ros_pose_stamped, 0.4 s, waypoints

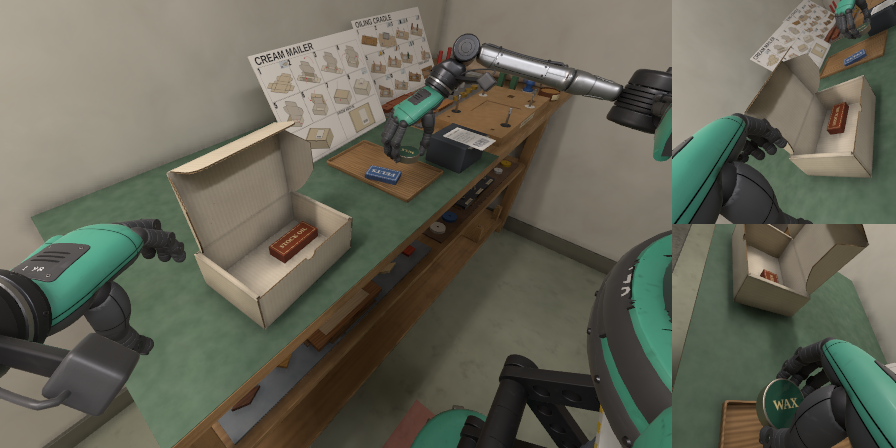R 490 -333 114, 0 0 -100, 53 85 0, 49, tips 15 15 125, 22 78 126, 4 79 125, -12 73 121, -28 74 109. L 489 237 201, 19 -28 -94, -53 78 -33, 80, tips 15 1 124, 21 -94 125, 4 -94 125, -12 -95 122, -27 -95 107. Base. Camera 213 290 477, 47 -60 -65, -79 -61 -1
right_pose: {position: {x: 0.4901, y: -0.3331, z: 0.1145}, orientation: {x: 0.277, y: 0.961, z: 0.000, w: 0.001}}
right_gripper: {position: 0.0489}
right_thumb: {thumb_x: 0.0154, thumb_y: 0.0146, thumb_z: 0.1246}
right_index: {index_x: 0.0216, index_y: 0.0776, index_z: 0.1256}
right_middle: {middle_x: 0.0040, middle_y: 0.0793, middle_z: 0.1254}
right_ring: {ring_x: -0.0125, ring_y: 0.0729, ring_z: 0.1215}
right_little: {little_x: -0.0279, little_y: 0.0744, little_z: 0.1094}
left_pose: {position: {x: 0.4888, y: 0.2370, z: 0.2011}, orientation: {x: -0.289, y: 0.942, z: -0.162, w: 0.051}}
left_gripper: {position: 0.0805}
left_thumb: {thumb_x: 0.0150, thumb_y: 0.0014, thumb_z: 0.1241}
left_index: {index_x: 0.0211, index_y: -0.0939, index_z: 0.1251}
left_middle: {middle_x: 0.0043, middle_y: -0.0942, middle_z: 0.1252}
left_ring: {ring_x: -0.0124, ring_y: -0.0949, ring_z: 0.1215}
left_little: {little_x: -0.0272, little_y: -0.0949, little_z: 0.1070}
base: {forward: 0.0000, left: 0.0000, turn_left: 0.000}

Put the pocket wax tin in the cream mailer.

right_pose: {position: {x: 0.4778, y: -0.1730, z: 0.1145}, orientation: {x: 0.176, y: 0.984, z: 0.005, w: 0.000}}
right_gripper: {position: 0.0345}
right_thumb: {thumb_x: 0.0161, thumb_y: 0.0265, thumb_z: 0.1234}
right_index: {index_x: 0.0212, index_y: 0.0705, index_z: 0.1247}
right_middle: {middle_x: 0.0041, middle_y: 0.0742, middle_z: 0.1245}
right_ring: {ring_x: -0.0125, ring_y: 0.0727, ring_z: 0.1215}
right_little: {little_x: -0.0280, little_y: 0.0742, little_z: 0.1094}
left_pose: {position: {x: 0.4890, y: 0.2370, z: 0.2011}, orientation: {x: -0.289, y: 0.942, z: -0.162, w: 0.051}}
left_gripper: {position: 0.0804}
left_thumb: {thumb_x: 0.0151, thumb_y: 0.0014, thumb_z: 0.1242}
left_index: {index_x: 0.0211, index_y: -0.0941, index_z: 0.1250}
left_middle: {middle_x: 0.0043, middle_y: -0.0944, middle_z: 0.1252}
left_ring: {ring_x: -0.0124, ring_y: -0.0951, ring_z: 0.1215}
left_little: {little_x: -0.0272, little_y: -0.0956, little_z: 0.1073}
